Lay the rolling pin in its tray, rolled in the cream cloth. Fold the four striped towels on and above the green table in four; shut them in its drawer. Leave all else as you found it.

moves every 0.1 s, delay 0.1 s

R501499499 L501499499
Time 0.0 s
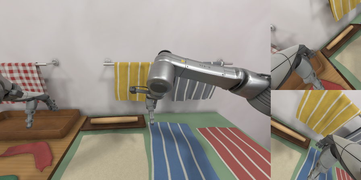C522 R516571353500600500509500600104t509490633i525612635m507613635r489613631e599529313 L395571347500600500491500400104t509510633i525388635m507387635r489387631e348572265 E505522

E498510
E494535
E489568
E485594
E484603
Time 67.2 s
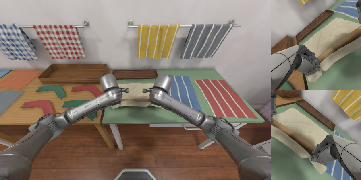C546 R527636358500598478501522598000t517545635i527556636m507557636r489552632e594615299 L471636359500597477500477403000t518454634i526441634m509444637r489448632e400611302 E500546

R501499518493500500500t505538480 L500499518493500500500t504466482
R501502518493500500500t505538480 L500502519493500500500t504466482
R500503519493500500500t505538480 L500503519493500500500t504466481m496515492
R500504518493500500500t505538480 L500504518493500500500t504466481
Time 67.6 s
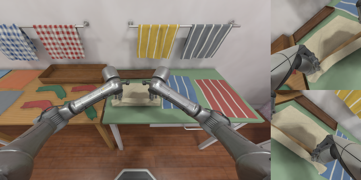C546 R527637365500594467501533594000t518545635i527556636m507557636r489552632e590611305 L471637366500594467500467406000t518454634i525440634m509444637r489448632e404607307 E500546

R500504518493500500500t505538480 L500505517493500500500t504466481
R501506517493500500500t505538480 L500506517493500500500t504466482
R500507516493500500500t505538480 L500507516493500500500t504466482
R500508514494500500500t505538480 L500508513494499500500t504466482
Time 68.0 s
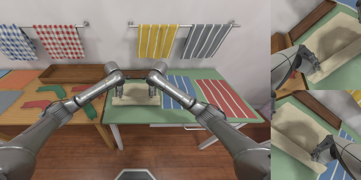C546 R527639373500590457501543590000t518545635i527556636m507557636r489552632e585607310 L471639373499590456500456410000t518453634i525440635m509444637r489448632e409603312 E500546

R500507511496501500500t505538480 L499507511496499500500t504466482
R500505507497500500500t505538480 L500506507497500500500t504466482
R500503503498500500500t505538480 L500504504t504466482
R500501501t505538480 Lt504466482i497518492
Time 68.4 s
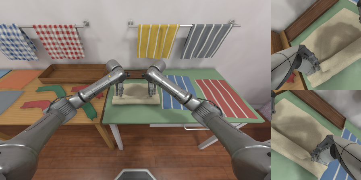C546 R527642377500587450501550587000t518545635i527556636m507557636r489552632e582605312 L471642377500587450500450413000t518453634i525440635m509444637r489448632e412602314 E500546

Rt505538480 L500499500500500500500t504466482
R500499499t505538480 Lt504466482
Rt505538480 Lt504466482
Rt505538480 Lt504466482
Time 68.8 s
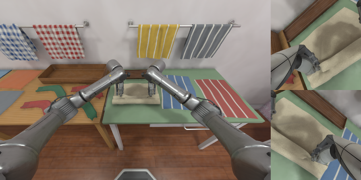C546 R527642377500587450501550587000t518545635i527556636m507557636r489552632e582605312 L471643377500586450500450414000t518453634i525440635m509444637r489448632e413602315 E500546

R500501501t505538480 L500501500t504466482
R500504503499500501500t505538480 L500504502499500499500t504466482
R500506504498500501500t505538480 L500506503t504466482
R500507504t505538480 L500506504498500500500t504466482
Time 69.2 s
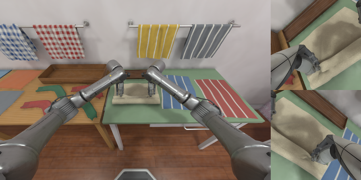C546 R527644378499586449500551586000t518545635i527556636m507557636r489552632e581605313 L471644378500586449499449414000t518453634i525439635m509444637r489448632e413602315 E500546

R500506504499500500500t505538480 L500506504t504466482
R500506504498500500500t505538480 L500506504499500500500t504466482
R500504502t505538480 L500504502t504466482
Rt505538480 Lt504466482
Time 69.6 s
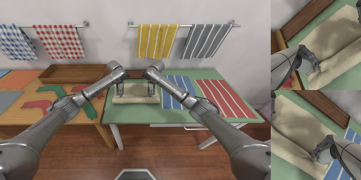C546 R527647380499585447500553585000t518545635i527556636m507557636r489552632e579604314 L471647380500585447500447415000t518453634i525439635m509444637r489448632e415601316 E500546

Rt505538480 Lt504466482
Rt505538480 Lt504466482
Rt505538480 Lt504466482m496514493
R500500500t504531485i494482492m499489494r500502500 L500500500t503473486i498515493m496513493r500499500
